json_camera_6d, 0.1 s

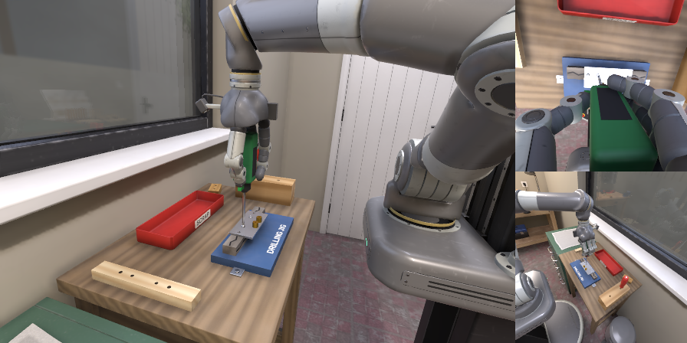R -29 2 571, -3 92 38, 29 -36 89, 36, tips 0 -25 174, 30 16 175, 0 34 179, -30 17 176. Camera 1200, 5 -95 -29
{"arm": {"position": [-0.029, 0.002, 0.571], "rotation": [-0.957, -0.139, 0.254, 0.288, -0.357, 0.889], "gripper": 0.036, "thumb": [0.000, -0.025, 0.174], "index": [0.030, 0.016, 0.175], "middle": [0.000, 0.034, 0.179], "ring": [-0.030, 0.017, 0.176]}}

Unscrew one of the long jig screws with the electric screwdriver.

{"arm": {"position": [-0.030, 0.009, 0.573], "rotation": [-0.957, -0.136, 0.255, 0.287, -0.358, 0.889], "gripper": 0.021, "thumb": [0.000, -0.007, 0.167], "index": [0.030, 0.014, 0.175], "middle": [0.000, 0.014, 0.175], "ring": [-0.030, 0.014, 0.175]}}
